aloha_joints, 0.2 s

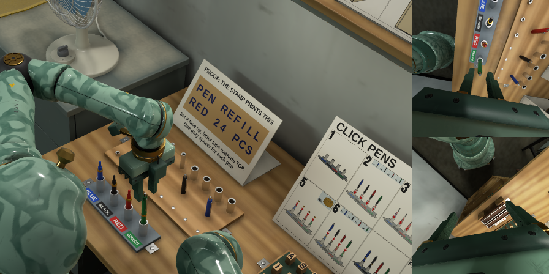R joints 127 12 -97 113 144 -95 125, 349 6 243, 0 0 -100, 0 100 0, 110. L joints 70 96 -59 133 128 -109 12, 324 404 157, 0 1 -100, 87 50 0, 28. Torso joints 291. Base. Camera 166 -478 1159, 22 70 -68, 97 -21 10
[1.222, 1.677, -1.032, 2.315, 2.236, -1.899, 0.211, 0.25, 2.225, 0.215, -1.696, 1.969, 2.513, -1.654, 2.178, 1.00, 0.291, 0.000, 0.000, 0.000]

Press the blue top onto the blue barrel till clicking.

[1.236, 1.578, -0.969, 2.199, 2.320, -2.043, 0.259, 0.25, 2.224, 0.215, -1.696, 1.965, 2.513, -1.655, 2.176, 1.00, 0.291, 0.000, 0.000, 0.000]
